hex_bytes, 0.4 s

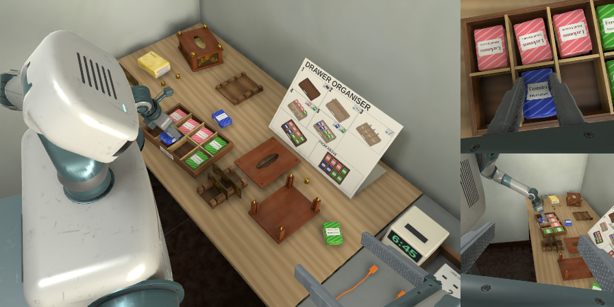R 172 624 291, -49 34 80, 87 14 48, 128. L -206 1152 1030, 28 92 29, 71 0 -70, 38. Base. Camera 1205, 0 78 63, 100 0 0

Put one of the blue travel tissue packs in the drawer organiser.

8008008008008008000008048098028008008009FA800800800
